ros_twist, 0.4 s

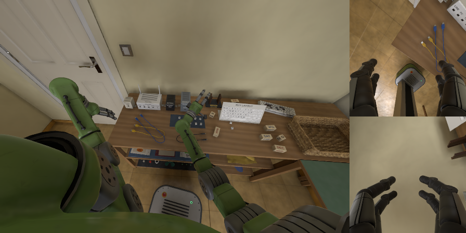R 686 -37 320, 91 -37 19, 27 17 -95, 50, tips 18 -33 146, 18 33 147, -18 33 147, -18 -33 147. L 366 510 293, 7 0 -100, 70 -71 5, 126, tips 18 74 147, 18 -74 147, -18 -74 147, -18 74 147. Base. Camera 104 20 839, 58 14 -80, 23 -97 0

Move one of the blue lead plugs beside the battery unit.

right_twist: {linear: {x: 0.012, y: 0.017, z: 0.023}, angular: {x: -2.24, y: 0.34, z: 0.29}}
right_gripper: {position: 0.050}
right_thumb: {thumb_x: 0.000, thumb_y: 0.000, thumb_z: 0.000}
right_index: {index_x: 0.000, index_y: 0.000, index_z: 0.000}
right_middle: {middle_x: 0.000, middle_y: 0.000, middle_z: 0.000}
right_ring: {ring_x: 0.000, ring_y: 0.000, ring_z: 0.000}
left_twist: {linear: {x: 0.000, y: 0.000, z: 0.000}, angular: {x: 0.00, y: 0.00, z: 0.00}}
left_gripper: {position: 0.126}
left_thumb: {thumb_x: 0.000, thumb_y: 0.000, thumb_z: 0.000}
left_index: {index_x: 0.000, index_y: 0.000, index_z: 0.000}
left_middle: {middle_x: 0.000, middle_y: 0.000, middle_z: 0.000}
left_ring: {ring_x: 0.000, ring_y: 0.000, ring_z: 0.000}
cmd_vel: {linear: {x: 0.000, y: 0.000}, angular: {z: 0.000}}
